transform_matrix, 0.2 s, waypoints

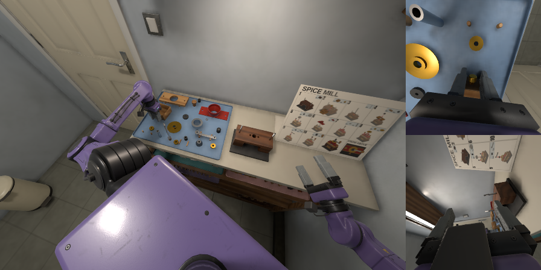R 490 -147 179, 67 74 0, 0 0 -100, 94. L 320 587 33, 0 0 -100, -27 96 0, 32. Base. Head 40 58. Camera 103 44 662, 41 34 -85, 64 -77 0
right matrix: 0.744 -0.003 0.668 0.490 -0.668 0.002 0.744 -0.147 -0.003 -1.000 -0.001 0.179; gripper: 0.094
left matrix: -0.963 -0.268 -0.001 0.320 -0.268 0.963 -0.002 0.587 0.001 -0.002 -1.000 0.033; gripper: 0.032
base: 0.000 0.000 0.000
head: 0.696 1.011

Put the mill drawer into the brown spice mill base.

left matrix: -0.964 -0.267 0.001 0.320 -0.267 0.964 -0.001 0.587 0.000 -0.001 -1.000 0.031; gripper: 0.000
base: 0.000 0.000 0.001
